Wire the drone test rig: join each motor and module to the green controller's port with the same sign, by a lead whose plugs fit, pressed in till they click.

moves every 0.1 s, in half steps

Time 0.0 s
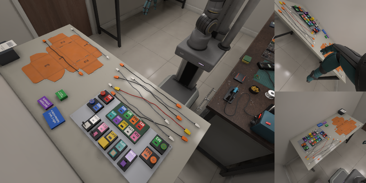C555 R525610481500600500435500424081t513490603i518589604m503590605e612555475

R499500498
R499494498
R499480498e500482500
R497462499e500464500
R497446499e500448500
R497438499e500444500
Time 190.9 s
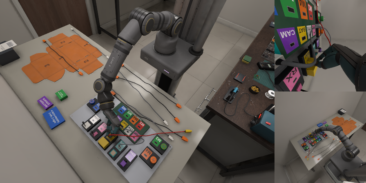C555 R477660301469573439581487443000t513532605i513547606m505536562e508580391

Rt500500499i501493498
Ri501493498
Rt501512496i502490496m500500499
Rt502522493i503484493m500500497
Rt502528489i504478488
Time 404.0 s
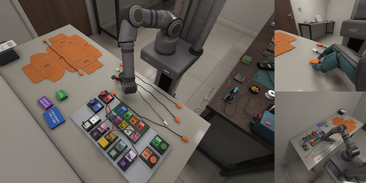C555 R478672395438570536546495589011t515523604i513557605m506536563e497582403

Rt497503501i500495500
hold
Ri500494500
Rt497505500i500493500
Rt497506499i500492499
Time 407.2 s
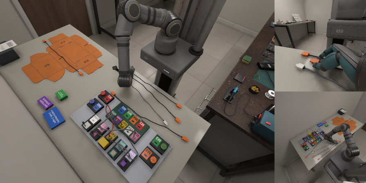C555 R489672409457571556575495566008t516525605i513552606m506538553e494580410

Rt500498500i500501500
Rt500498500i500502500
Rt500496500i500505500m500500501
Rt499498500i500504500m500500502
Rt498499500m500500505
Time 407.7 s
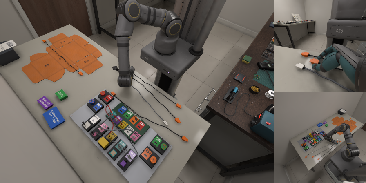C555 R489672409457571556575495566013t515521605i513556606m506537554e494580410

Rt497500500m500500505
R500498500m499500505
R502492499t496501499m499500504
R503486497m500499503
R509478490m500499503
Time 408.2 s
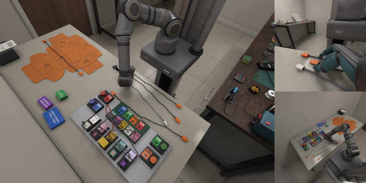C555 R489670408456571556575495566012t512522604i513557606m505537561e494579411

R516472482t501500500m500500501
R524472474m500500501
R527474473
R524482474
R520488480
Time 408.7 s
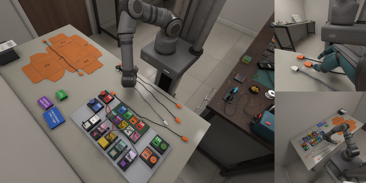C555 R494665403456571555575495566012t513522604i513557606m505536562e496576409

R510494489
hold
hold
hold
R499494498500506504500t500502500i499498499
R499490498499512507500t500504499i500494498
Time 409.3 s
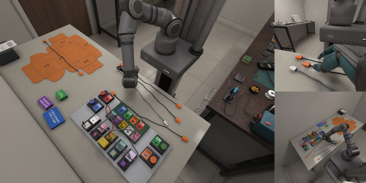C555 R495665402457571556576495565011t513522604i513556606m505536562e497576408

R501482493496526515500t500501500i500498500
R504476489492540521500t500504499i500495499m500500499
R507470482490552526500t501511497i502490497m500500498
R511468476489558529500t500499501i500501501m500501500
R515470469488560532500m500500501
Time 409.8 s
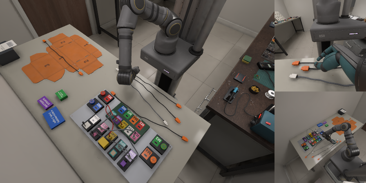C555 R497660400463568564590511541000t513530603i514548604m505537561e498571411

R518474466488562532500
R518476462488562532500i499503500
R521478458488562532500t500499500
R522480456488562532500e516472517
R524482455488562532500
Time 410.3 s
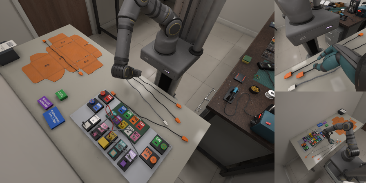C555 R502655392477567571594535497009t513524605i513554605m505536562e502565414

R524484455489564529500
R526486454489564529500
R527488451489564529500
R527488451489564529500
R528488449488564527500
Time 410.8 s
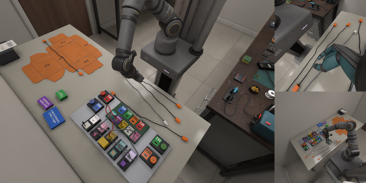C555 R508652381496570572572552454009t513524605i513555605m505536562e507558416

R528490449488564527500
R528490449488564527500
R528492449487564525500
R530494448486566523500
R532496447485566522500
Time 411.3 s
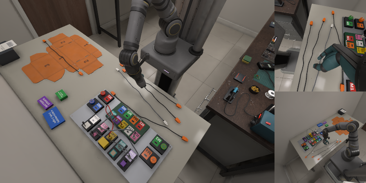C555 R515650370514576563532557424009t513524605i513555605m505536562e516551418

R532496447485566522500
R532496449483566521500
R532498449479566518500
R532500449476564515500
R532502447474564511500
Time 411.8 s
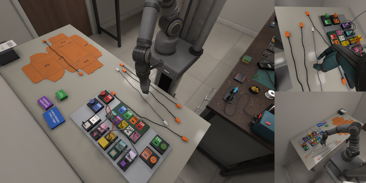C555 R522650358528586542484548414009t513524605i513555605m505536562e527546418

R532504449471564508500
R532506449467562504500
R533510451463560501500
R532512453460556493500
R532516453457552490500
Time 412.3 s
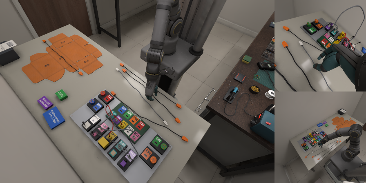C555 R529652346537593506445527421009t513524605i513555605m505536562e535544417

R530518459454546489500
R527520462455542491500
R523520468455538491500
R520522472457536492500
R519526474458534494500
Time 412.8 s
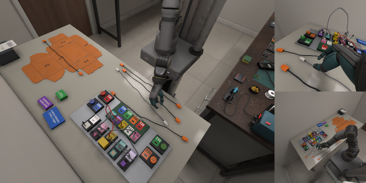C555 R535656337539585465424508436009t513524605i513555605m505536562e535546409

R518530477461530495500
R515532480463526496500e486554421
R511534484468520496500
R508532488478514499500
R504528494485508500500
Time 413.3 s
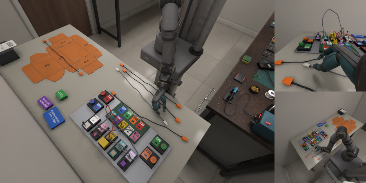C555 R539663332532572439414497450009t513524605i513555605m505536562e532557394

R503520497
R500512500
hold
hold
hold
R500502496
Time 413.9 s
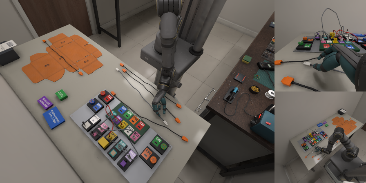C555 R539666332531570436413495451009t513524605i513555605m505536562e531561390

R504504489
R509510481
R514512477
R517516473
R515520474500498500500
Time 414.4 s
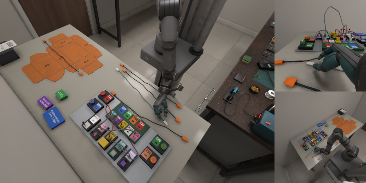C555 R541668328531571436413495451009t513524605i513555605m505536562e532563388

R512524477
R510524483
R506522489
R502516495
hold
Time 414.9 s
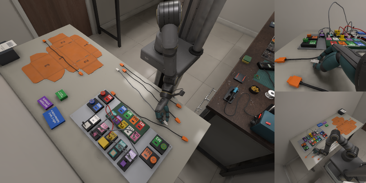C555 R543672324532570437413495451008t515525604i513555605m505536562e532568384

Rt497499500
Rt497502500i500497500
Rt497504500i500495500
hold
Rt497505500i501494500
Rt497505500i501494500
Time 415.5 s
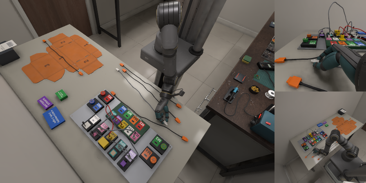C555 R543672324532570436413494451004t516527605i513551606m505536562e532568384

Rt497502500i500496500
Rt498507498i501492497m500500499
Rt498513495i502486494m500500497
Rt499518493i503482492
Rm500500497
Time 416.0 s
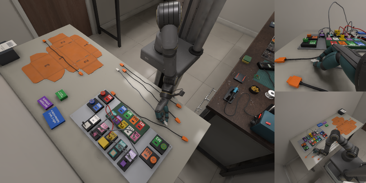C555 R543672324532570436413494451001t516529605i514549605m505537560e532568383

Rt499518493i503482493m500500497
hold
hold
R497490503503498501500i502482492m500500497
R492472506506498504500
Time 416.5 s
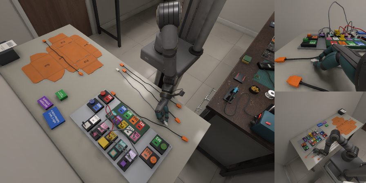C555 R543672324532571437413495450001t516529604i515549606m505537557e532568384

R482440514509494511500
R472410525513492520500t499512496i500487495m500500498
R458390538519486529500t500508498i500491497
R445384550524484535500i500491497m500501498
R431388558528480540500t501511497i502490497
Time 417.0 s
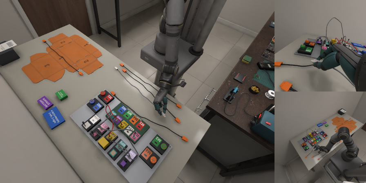C555 R537655330524581447419487443002t514528605i513549606m506537553e538550401

R422396562530478544500t501513496i502488496
R414408559530478548500t501514495i502486495
R411422556530478548500t501516494i503484494
R410434548528476549500t501517493i503482493
R408446544527476547500t501518493i503481492
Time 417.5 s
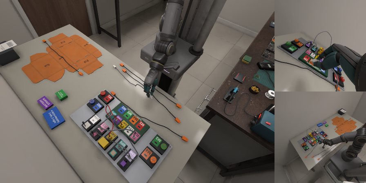C555 R519637343502595468435476428001t515530605i514549606m506538553e547540428

R405454537528476549500t501517493
R401460532528478549500
R397468525530478550500
R394474517532476549500
R393480509537474545500t503517493
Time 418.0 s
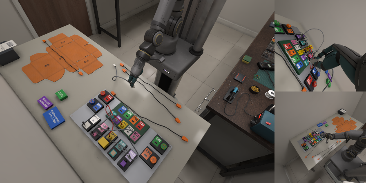C555 R498629350472595485458474413001t514530604i519549606m506538553e548539433

R390484502540468542500
R385490491541462535500t505517494i498480491
R384496485543456529500
R393502479539456520500
R410506478532458512500t505518493i500481491
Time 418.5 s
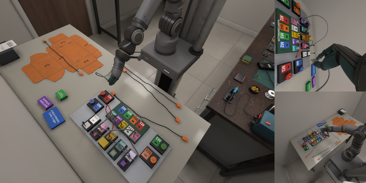C555 R474626349451587502488495401002t516529605i517549606m506538553e538541424

R422508475525460507500
R427510468518454507500t502519493i501483493e404534494
R425514463514448507500
R427518457507442506500t496518493i503485494
R433522457498440505500t495516494i503483493
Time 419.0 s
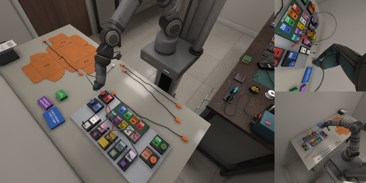C555 R458629342446584496523510403000t522531604i513549606m506538553e518549422

R443528455490438507500
R452534455482438508500
R464542457476440510500t494515494
R477552458472442510500
R495570459470446511500
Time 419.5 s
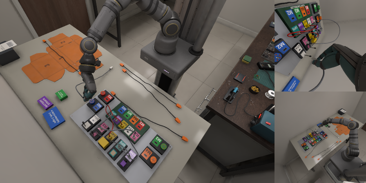C555 R449637331450579463562503422000t521530604i513549606m506538553e495568427

R513586460471454508500
R529600466479470507500
R534602472t495517493
R530586478t494512496i502487495
R521566484t494507498i501491497
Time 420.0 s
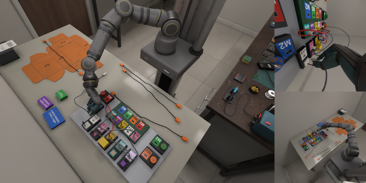C555 R453656323457570443577496437001t517530604i513549606m506538553e485590428

R511540491
R505522496t498508497
Rt500509497
hold
R500500500
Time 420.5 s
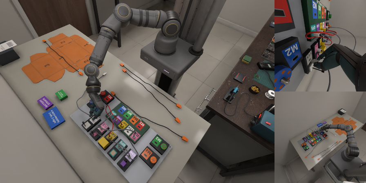C555 R455661322457570443577496437002t514528605i513549606m506538553e485593427

hold
hold
R501502497496496502500
R503504497497494503500
R501506497497494503500
R502506499
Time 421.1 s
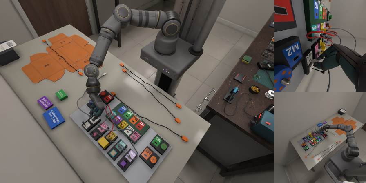C555 R455662322457569441579496439002t514528605i513549606m506538553e485595427

R500506500
R500506500
R500508500497502497500
R500508500496504495500
R498508501t501509497i501492497
